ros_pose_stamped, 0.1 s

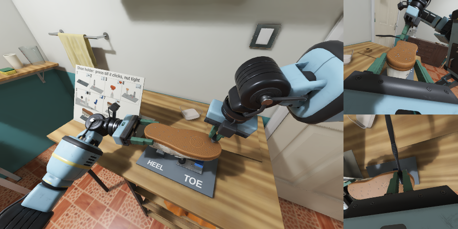R 460 -167 169, 26 6 -96, -46 -87 -18, 12. L 514 34 141, -25 -97 -1, -97 25 -2, 74. Base. Camera 217 -7 466, 77 -7 -64, -8 -100 0
right_pose: {position: {x: 0.4599, y: -0.1668, z: 0.1692}, orientation: {x: -0.960, y: 0.245, z: -0.118, w: 0.063}}
right_gripper: {position: 0.0116}
left_pose: {position: {x: 0.5142, y: 0.0338, z: 0.1406}, orientation: {x: 0.432, y: -0.564, z: 0.436, w: 0.552}}
left_gripper: {position: 0.0740}
base: {forward: 0.0000, left: 0.0000, turn_left: 0.000}

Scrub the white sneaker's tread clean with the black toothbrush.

right_pose: {position: {x: 0.4446, y: -0.1585, z: 0.1672}, orientation: {x: -0.961, y: 0.243, z: -0.114, w: 0.062}}
right_gripper: {position: 0.0000}
left_pose: {position: {x: 0.5159, y: 0.0337, z: 0.1407}, orientation: {x: 0.438, y: -0.561, z: 0.443, w: 0.545}}
left_gripper: {position: 0.0640}
base: {forward: 0.0001, left: -0.0001, turn_left: 0.000}
